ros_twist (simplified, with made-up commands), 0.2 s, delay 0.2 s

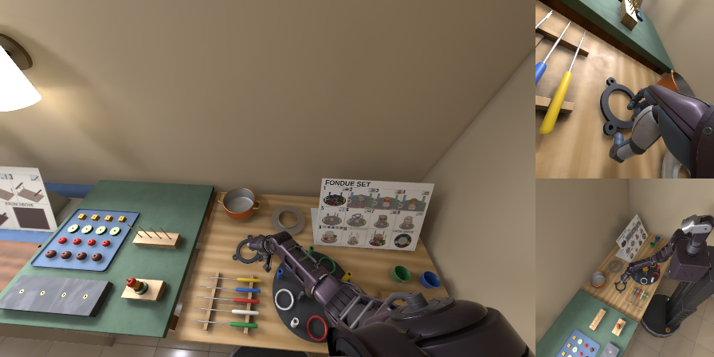R 439 -83 38, -4 -4 -100, 77 64 -6, 29, tips 13 10 91, 13 68 92, 5 37 63, -8 34 56, -18 33 50. Base. Head -17 47. Camera 127 -26 824, 65 -20 -73, -29 -96 0

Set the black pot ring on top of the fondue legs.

twist: {linear: {x: -0.003, y: 0.001, z: -0.066}, angular: {x: -0.04, y: 0.02, z: -0.01}}
gripper: {position: 0.029}
thumb: {thumb_x: 0.000, thumb_y: 0.000, thumb_z: 0.000}
index: {index_x: 0.000, index_y: 0.000, index_z: 0.000}
middle: {middle_x: 0.000, middle_y: 0.000, middle_z: 0.000}
ring: {ring_x: 0.000, ring_y: 0.000, ring_z: 0.000}
little: {little_x: 0.000, little_y: 0.000, little_z: 0.000}
cmd_vel: {linear: {x: 0.000, y: 0.000}, angular: {z: 0.00}}
head: {pan: 0.00, tilt: 0.00}
